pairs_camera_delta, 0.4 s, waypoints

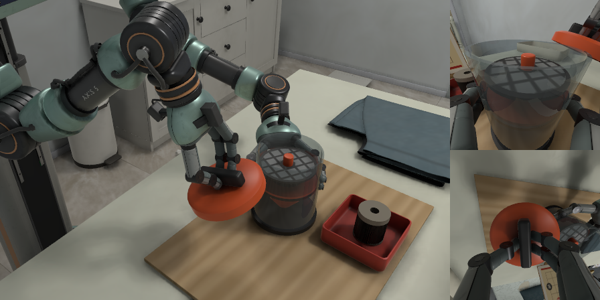R -8 38 649, 33 76 56, 49 -65 59, 12, tips 0 -14 145, 12 14 146, -12 14 146. L 113 55 772, 4 76 -65, -100 3 -4, 111, tips 0 64 146, 12 -64 147, -12 -63 147. Base. Camera 1372, 0 -82 -57

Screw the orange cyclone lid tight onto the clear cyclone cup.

R: position x=+69 y=-44 z=-10 rotation rx=+1.9 ry=-1.0 rz=+0.9 grip=-12 thumb thumb_x=+0 thumb_y=+29 thumb_z=-17 index index_x=+0 index_y=-23 index_z=-11 middle middle_x=+0 middle_y=-22 middle_z=-11 | L: position x=+1 y=+1 z=+0 grip=-15 thumb thumb_x=+0 thumb_y=-34 thumb_z=+1 index index_x=+0 index_y=+29 index_z=+2 middle middle_x=+0 middle_y=+30 middle_z=+2 | base forward=+0 left=+0 turn_left=+0.0
